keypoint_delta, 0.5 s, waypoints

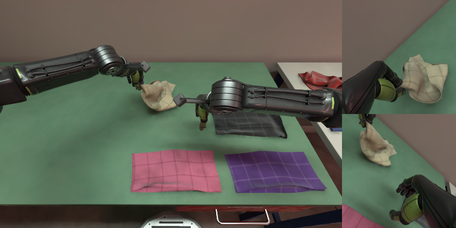R 104 468 342, -1 100 -9, -1 9 100, 46, tips 15 16 125, 21 77 126, 4 77 125, -12 78 122, -28 80 109. L -127 458 510, 7 100 4, -22 6 -97, 0, tips 14 -36 125, 21 -49 125, 4 -49 126, -13 -47 122, -27 -49 110. Base. Head 0 52. Camera 1405, 0 79 62, 100 0 0

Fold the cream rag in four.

R500501500500500504500499495t500499500i500500500m500499500r500499500l500500500 L490491492504500499503500499t502480493i499510496m500505497r500499500l500500500 B500500500 E500500
